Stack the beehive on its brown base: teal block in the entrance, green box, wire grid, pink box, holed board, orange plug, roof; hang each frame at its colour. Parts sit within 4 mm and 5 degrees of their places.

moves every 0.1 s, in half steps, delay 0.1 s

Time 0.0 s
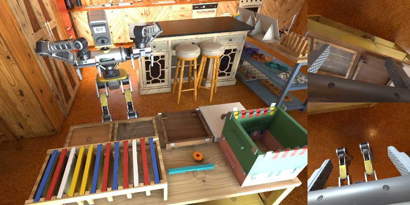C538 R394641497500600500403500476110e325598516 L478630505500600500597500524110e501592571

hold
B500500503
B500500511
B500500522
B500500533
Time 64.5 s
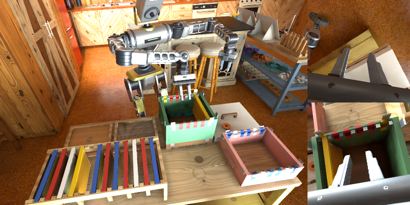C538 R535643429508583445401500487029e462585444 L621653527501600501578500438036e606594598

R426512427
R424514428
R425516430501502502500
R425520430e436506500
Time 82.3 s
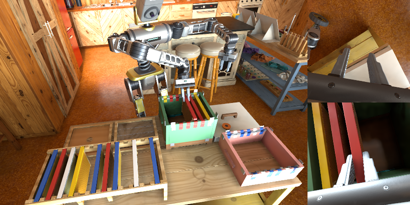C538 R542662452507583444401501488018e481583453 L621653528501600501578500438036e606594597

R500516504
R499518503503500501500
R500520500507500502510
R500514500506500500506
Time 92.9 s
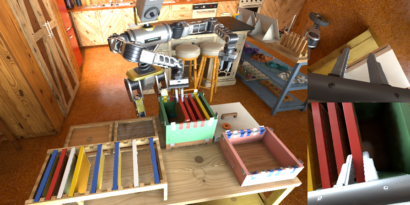C538 R533661450506584445401500488018e473583449 L621653528501600501578500438036e606594598

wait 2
R501504502495500498500
R503508501492500496500
R501514504
R500516504498500501500
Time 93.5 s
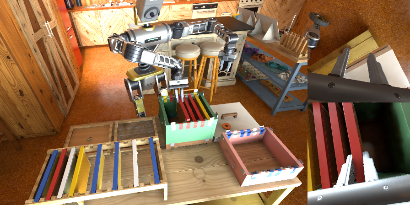C538 R533662450508582443401501488018e474584449 L621653528501600501578500438036e606594598

R499520503503500501500
R501520502507500502510
R500514500506500500506
hold
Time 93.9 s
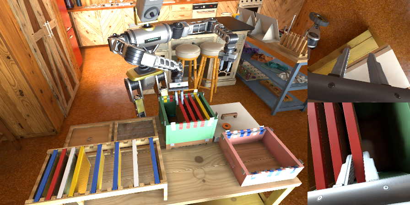C538 R533666451507583445401500488025e474586449 L621653527501600501578500438036e606594597

R498500501
R500496500
R500478500
R500456500500500500505
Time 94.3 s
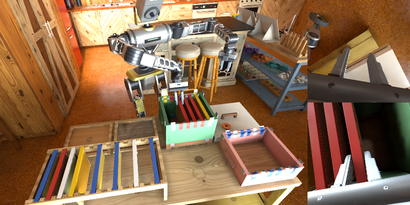C538 R533666451507584446401501488024e474587449 L621653528501600501578500438036e606594598

R497428499e485452501
R492410495e475440501
R466418478e448446492
R439440461e422458484
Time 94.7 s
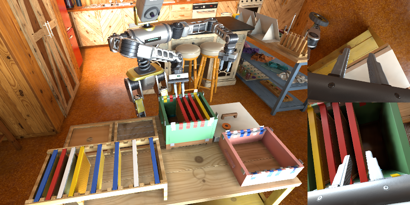C538 R531650450508583445401501488029e470577448 L621653528501600501578500438036e606594598

R419464449
R411482444
R407496441
R407504441e392502496
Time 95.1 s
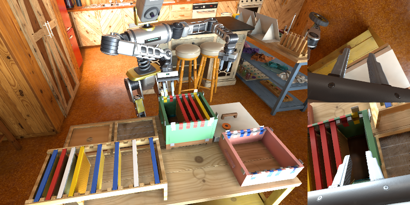C538 R514643438508584446401501488029e450571444 L621653528501600501578500438036e606595598

R407508441e395504505
R408512442e395512511
R408516442e396520518
R407516441e403522525
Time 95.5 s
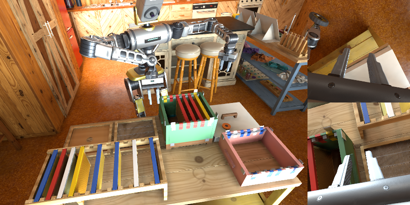C538 R494645425508584446401501488029e426573444 L621653528501600501578500438036e606594598

R408518442e400538531
R408518442e409548536
R406520441e417542541
R408520442e423540546
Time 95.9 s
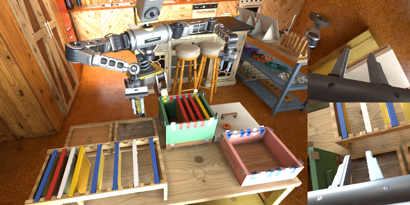C538 R474649412507584446401501488029e404581451 L621653528501600501578500438036e606594598

R408522442e436536545
R408522442
R408520442
R409520444
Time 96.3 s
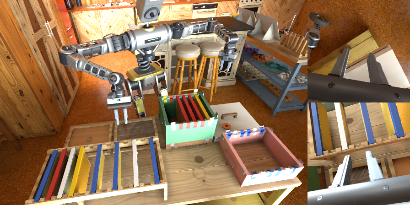C538 R454653399507584446401501488029e389588460 L621653528501600501578500438036e606595598

R409520444
R409520444
R407520445
R405522446
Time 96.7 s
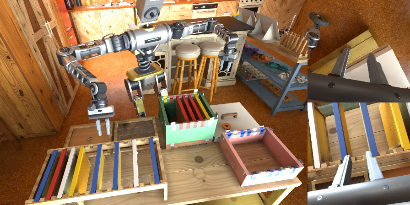C538 R434658386507584446401501488029e383592467 L621653528501600501578500438036e606595598

R405522446
R406520448
R404520455
R402520460499500503500
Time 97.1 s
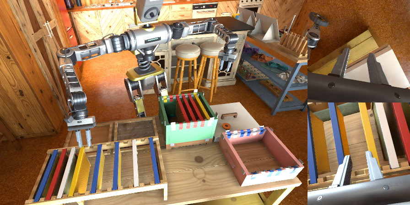C538 R413663374508584446401501488029e382594467 L621653528501600501578500438036e606595598

R399520465
R403520470
R423516477
R449512485
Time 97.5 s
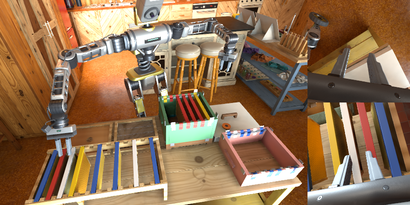C538 R392667367507584446401500488029e384595465 L621653528501600501578500438036e606595598

R476506492
hold
hold
hold
hold
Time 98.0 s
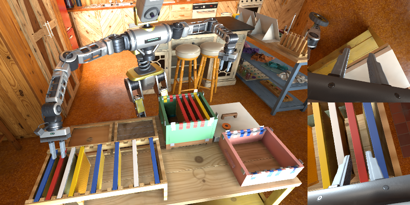C538 R388668366507584445401500488029e386596463 L621653528501600501578500438036e606595598

hold
R498502501
hold
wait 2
R501518502
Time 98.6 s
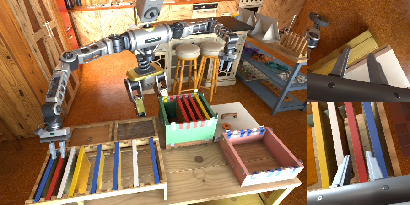C538 R388669366507584445401500488029e386597463 L621653528501600501578500438036e606595598

R502536499
R502544499
R502538499e515512484
R500522500e511504489
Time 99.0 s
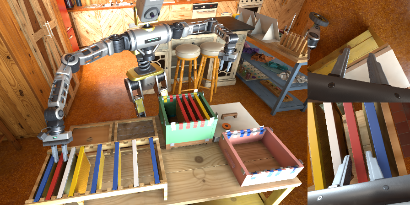C538 R388677366507584445401500488029e389599460 L621653527501600501578500438036e606595598

hold
hold
R500500500500500500471
hold
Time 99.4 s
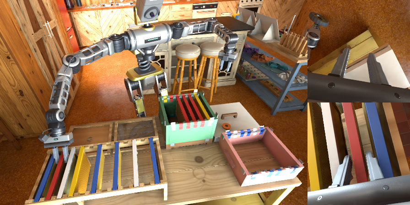C538 R388678366507584445401500488029e390599460 L621653528501600501578500438036e606594598

hold
hold
R500496500
R500478500
R500454500
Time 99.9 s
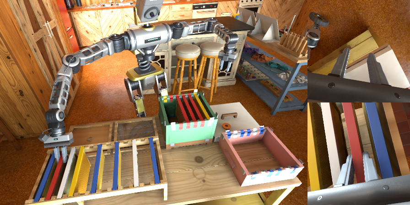C538 R388677366507584446401500488018e389599460 L621653527501600501578500438036e606594598

R500424500
R500402500
R500390500
R503390501
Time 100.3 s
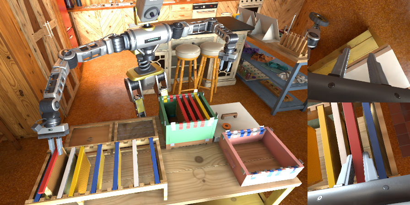C538 R388660366506584446401500488018e385594464 L621653527501600501578500438036e606594597

R508394504
R516400509
R543416523
R568434539
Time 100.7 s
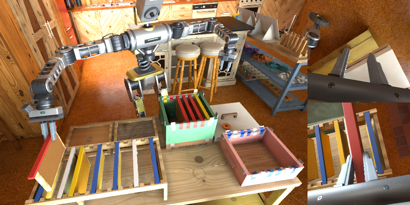C538 R390637367506584446401500488018e381592469 L621653527501600501578500438036e606594597

R583454550500498500500
R590468554
R593480555
R596486556
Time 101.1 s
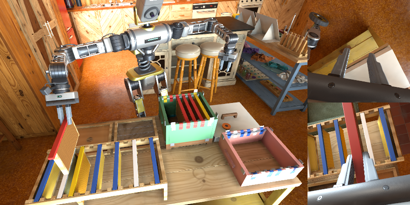C538 R408628379506584446401499488018e377593474 L621653528501600501578500438036e606594597

R596490558
R596492558
R596494556
R596496556
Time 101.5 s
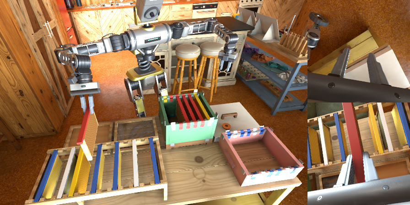C538 R428625391506584446401499488018e377593474 L621653528501600501578500438036e606594597

R594496557e518480474 Le498500501
R594496557
R596492556499500498500
R594496557
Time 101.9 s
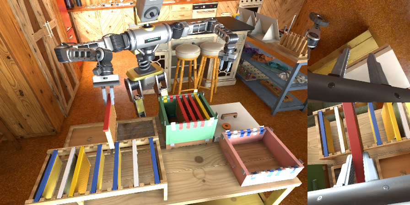C538 R449624404506584446401499488018e381589469 L621653528501600501578500438036e606594598

R593494555
R594494557e560460450
R596494556e571452450
R595492554e581452453
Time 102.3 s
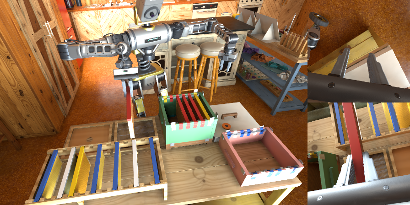C538 R469623417506584446401500488018e392581458 L621653527501600501578500438036e606594597

R595492554
R595492554
R593494555
R595494554e609466477
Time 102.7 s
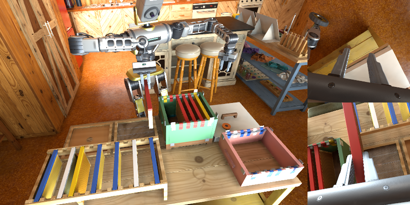C538 R490622429507584446401500488018e412572449 L621653528501600501578500438036e606594597

R595498554e614468485
R595500554e615476494
R592506553e613486501
R589506550e607492507
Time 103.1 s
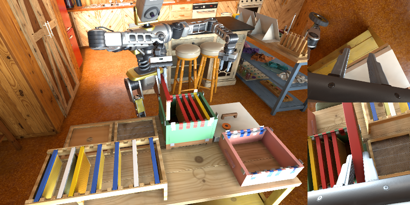C538 R510622441506584446401500488018e437566445 L621653528501600501578500438036e606594597

R570506540
R547506528
R521504511
R505500502
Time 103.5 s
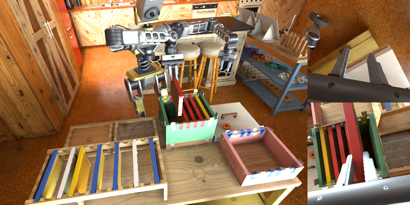C538 R523623449507584446401500488018e455565447 L621653528501600501578500438036e606594597

hold
hold
hold
hold
R500516500498500501500
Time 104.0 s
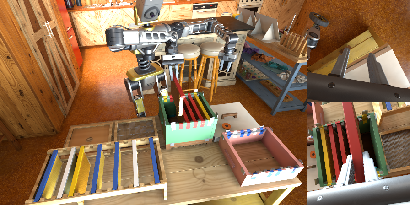C538 R523623449507584446401500488018e456565448 L621653528501600501578500438036e606594597

R500536500
R499562503498500501500
R498578501e519534493
R500590500e521540492
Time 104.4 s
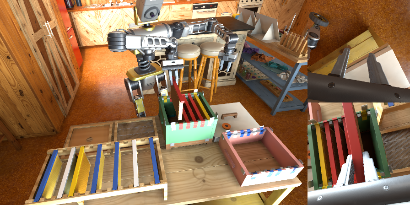C538 R523633450507583445401500488018e458569446 L621653528501600501578500438036e606594598

R500594500e523548494
R500592500e521550494
R500582500
R501562502
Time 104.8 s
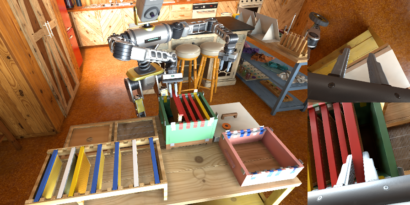C538 R524653449507583445401500488018e462579445 L621653528501600501578500438036e606594598

R498542501
R500520500
hold
hold
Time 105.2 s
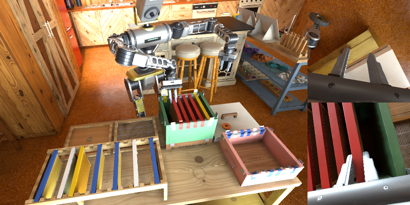C538 R524661449507583445401500488018e464585445 L621653527501600501578500438036e606594598

hold
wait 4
R499502498496502500500
R502506499493502498500
R501512504
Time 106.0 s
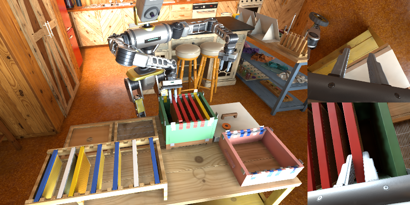C538 R523662449506582444401500489018e465585445 L621653528501600501578500438036e606594598

R500516504
R499520503503500501500
R500520500507500502510
R500512500504500500506
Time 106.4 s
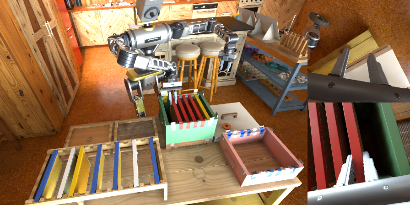C538 R524665450506583444401500488018e466588445 L621653527501600501578500438036e606594597

R499504498
hold
R500498500
R500480500e498480501
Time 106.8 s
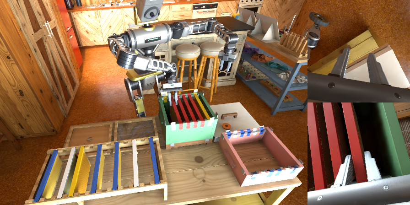C538 R524666449506583445401500488024e466589445 L621653528501600501578500438036e606594598

R500456500500500500505
R500428500
R492412496
R471418481e447446496
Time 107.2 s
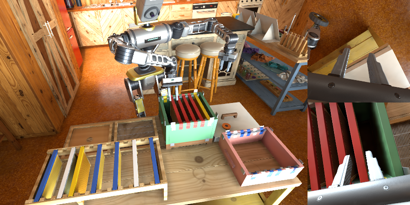C538 R523655450506583445401500488029e464583445 L621653528501600501578500438036e606594598

R446438463e423456493
R425462449e400476490
R414484442e388492492
R409500440e387502499
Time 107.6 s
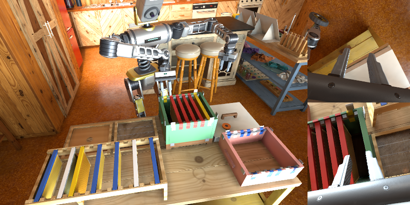C538 R511643441507583445401500488029e448574443 L621653528501600501578500438036e606595598

R410508442e389510507
R412514441e394518514
R412518441e397522521
R412520441e400522529
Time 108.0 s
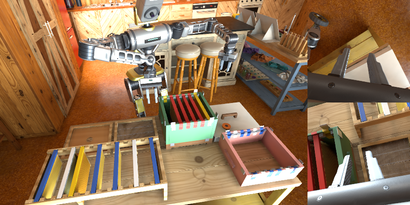C538 R491645427506583445401500488029e423576444 L621653528501600501578500438036e606595598

R412522441500500500500e404526536
R412522441e415526540
R414524442e420536543
R414524440500500500500e429542544
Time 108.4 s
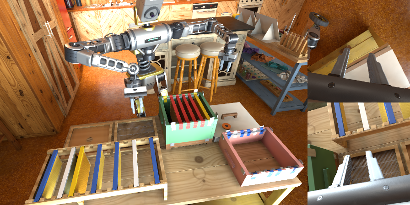C538 R472650414507583445401500488029e402582451 L621653528501600501578500438036e606594598

R412524441
R410524442
R413524443
R414522442
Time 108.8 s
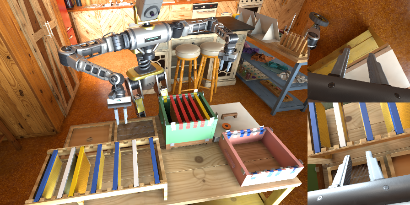C538 R453655401507584446401500488029e389589461 L621653528501600501578500438036e606593597

R414522442
R412524441
R412524441
R414524442
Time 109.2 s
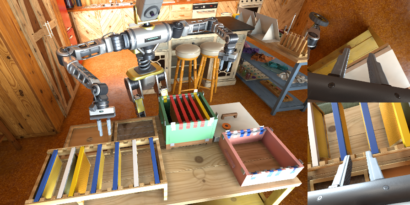C538 R434661388507584446401500488029e383592466 L621653528501600501578500438036e606593597

R414524442
R415524444
R420524446
R437518457
